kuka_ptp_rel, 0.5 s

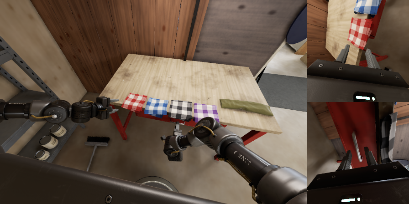R joints 56 -11 -146 66 -59 -95 114, 539 -77 728, 99 -2 -17, 17 0 99, 39. L joints 68 71 -107 129 -1 -40 5, 498 307 920, 73 -29 -62, -64 2 -77, 50. Torso joints 767. Base. Camera 126 15 1458, 63 12 -77, 18 -98 0

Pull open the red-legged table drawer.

R: PTP_REL {A1 0.41, A2 -0.42, A3 -1.02, A4 -0.50, A5 0.69, A6 1.15, A7 0.07}
